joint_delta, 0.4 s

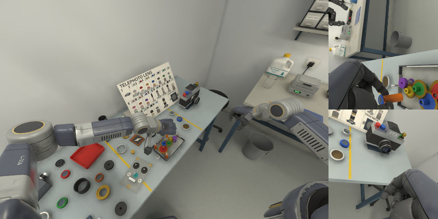R joints 86 74 -88 96 74 -57 -1, 483 -400 190, 0 0 -100, 99 17 0, 25, tips 15 19 124, 15 74 126, 6 44 74, -10 41 66, -22 39 59. L joints 19 75 -104 84 66 -29 -29, 518 -73 118, 48 -4 -88, 7 100 0, 3, tips 16 -34 124, 16 -59 126, 7 -44 67, -10 -42 59, -22 -40 54. Torso joints 687. Base. Camera 115 -11 701, 70 -8 -71, -11 -99 0

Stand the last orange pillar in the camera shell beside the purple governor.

R500500500500500500500501t500500500i500500500m500500500r500500500l500500500 L438498437420522676329497t501494499i500504498m500500500r500501501l500500500 B500500500
